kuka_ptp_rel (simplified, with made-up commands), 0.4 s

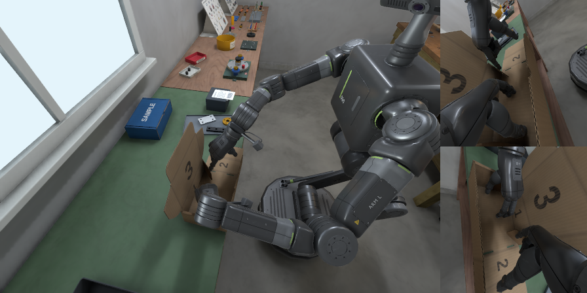R joints 69 -8 -69 71 38 -83 29, 505 149 864, -3 -21 -98, 78 60 -16, 72, tips 15 -12 123, 15 105 124, 6 44 74, -9 41 66, -21 39 59. L joints 45 41 -25 72 82 -86 -68, 525 312 817, 3 0 -100, -25 97 -1, 74, tips 15 -2 125, 24 -92 126, 7 -91 126, -10 -40 67, -21 -39 60. Torso joints 263. Base. Camera 457 626 1489, 8 -66 -74, -99 -12 0

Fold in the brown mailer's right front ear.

R: PTP_REL {A1 6.76, A2 -4.59, A3 -5.98, A4 -12.79, A5 7.07, A6 5.36, A7 -2.46}
R: GRIP(72.4)
L: PTP_REL {A1 0.01, A2 -0.04, A3 -0.03, A4 0.00, A5 -0.05, A6 0.01, A7 0.04}
L: GRIP(51.0)
L: SET_thumb({thumb_x -0.1, thumb_y -12.0, thumb_z -0.1})
L: SET_index({index_x -1.0, index_y 6.6, index_z -0.2})
L: SET_middle({middle_x 1.0, middle_y 6.9, middle_z -0.5})
L: SET_ring({ring_x 0.1, ring_y 0.1, ring_z -5.0})
L: SET_little({little_x 0.7, little_y -0.6, little_z -4.9})
